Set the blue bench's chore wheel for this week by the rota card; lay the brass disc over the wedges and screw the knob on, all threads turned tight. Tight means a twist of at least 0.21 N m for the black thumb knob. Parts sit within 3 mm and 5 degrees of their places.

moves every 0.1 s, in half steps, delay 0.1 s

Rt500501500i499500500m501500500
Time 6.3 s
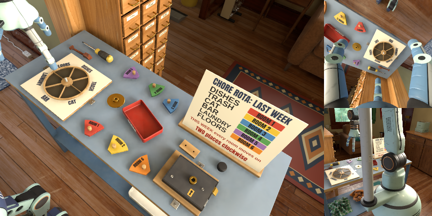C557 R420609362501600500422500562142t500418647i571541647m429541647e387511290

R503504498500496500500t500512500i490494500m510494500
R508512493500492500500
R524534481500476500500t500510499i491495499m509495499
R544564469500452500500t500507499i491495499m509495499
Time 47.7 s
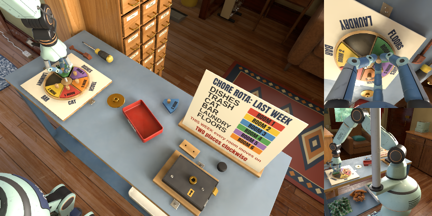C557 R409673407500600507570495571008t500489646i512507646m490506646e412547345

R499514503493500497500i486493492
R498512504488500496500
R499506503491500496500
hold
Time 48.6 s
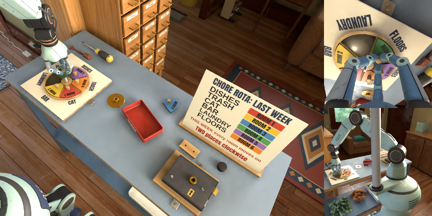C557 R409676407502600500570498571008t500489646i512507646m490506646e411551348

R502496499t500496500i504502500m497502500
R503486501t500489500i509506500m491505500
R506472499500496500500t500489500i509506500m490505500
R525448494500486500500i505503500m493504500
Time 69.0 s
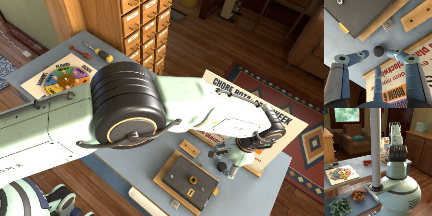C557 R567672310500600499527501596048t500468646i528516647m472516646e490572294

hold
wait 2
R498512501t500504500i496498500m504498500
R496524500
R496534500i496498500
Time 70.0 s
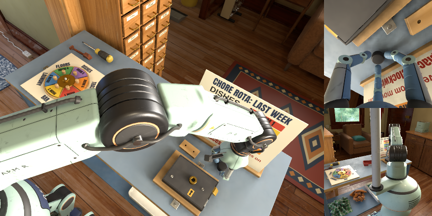C557 R566680310500600499526501596035t500474647i522512647m477513647e491576294

Rt500505500i496498500m505497500
Rt500505500i496498500m505497500
Rt500503499i496498498m504497498
R500498500t500508496i488493494m512493494
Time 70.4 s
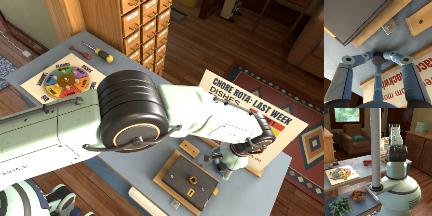C557 R566681311500600499526501596028t500478647i519511647m481511648e491577294

R500486500t500514493i481489489m519489489
R497468502t500516492i480489489m521488488
R482444509500490500500
R464424522500478500500
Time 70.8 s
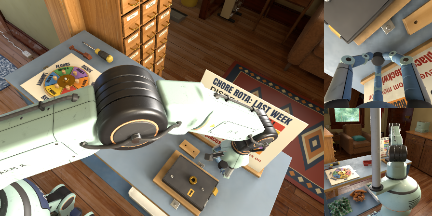C557 R565676311500600499526501597026t500479646i518510646m482511647e491575294

R435424539500460500500
R408440553500444500500
R390464562500434500500
R383486566499430503500
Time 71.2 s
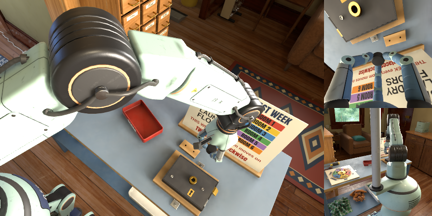C557 R549662320502600500491501600025t500479646i518510646m482511647e480555298

R382498567499428503500
R382500567501428502500
R380500568501428502500
R383500569499428503500
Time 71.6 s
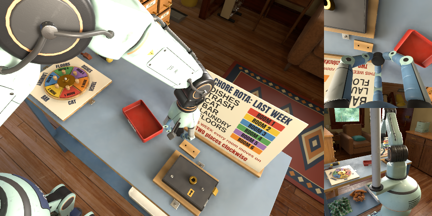C557 R523661335502600500441501581025t500479646i518510646m482511647e466541306

R381498570499428503500
R381498570501428502500
R383500566501428502500
R382500567501428502500
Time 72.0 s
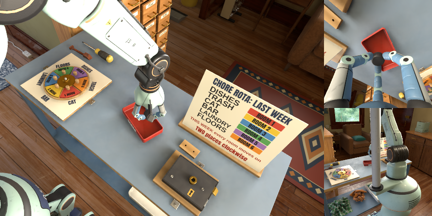C557 R496661350501600500407501536025t500479646i518510646m482511647e453534312

R383500566501430502500
R380500568501428502500
R381500570501428502500
R386500567501430502500
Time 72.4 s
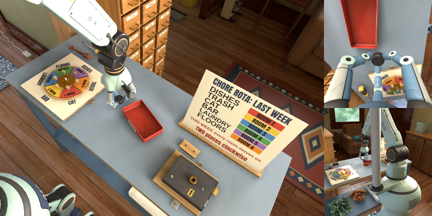C557 R469661365501600500402501482025t500479646i518510646m482511647e441531319

R384500568501430502500
R383500569501430502500
R384500568501430502500
R383504566501428502500
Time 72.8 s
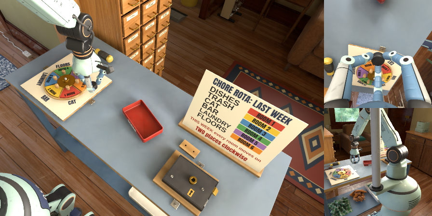C557 R443661380501600501426501433025t500479646i518510646m482511647e429531326

R388512566501432502500
R396520561501438502500
R419528547501452502500
R445534533501466502500
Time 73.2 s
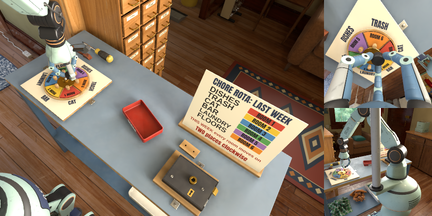C557 R419664394500600501468501405025t500479646i518510646m482511647e418536335

R473526517501482502500
R491514505
R498506501
R500504500
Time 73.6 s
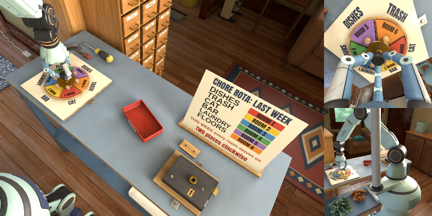C557 R414669397500600501479501402025t500479646i518510646m482511647e414541340

hold
hold
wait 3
R500502500
R500504500
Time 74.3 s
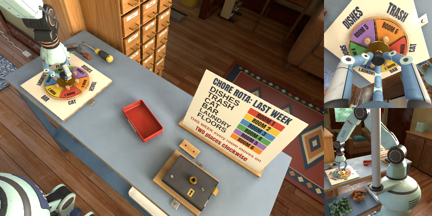C557 R414669397500600501479501402025t500479646i518510646m482511647e415541340

R500508500
R500508500
R500508500
R500508500t500514494i480491490m521488488
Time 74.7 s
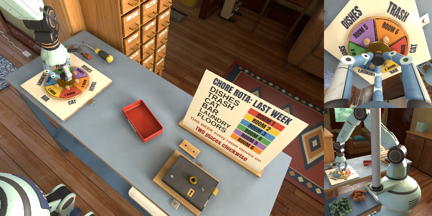C557 R414671397500600501479501402025t500479646i518510646m482511647e415542341

hold
R500502500
hold
hold
R500502500500522500500
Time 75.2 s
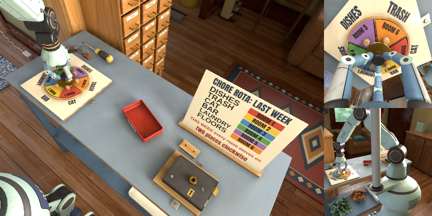C557 R414671397500600501479501402025t500479646i518511646m482511646e415542341

R500502500500548500500
R500502500500578500500
R499502498499602498500
R499502498499612498500
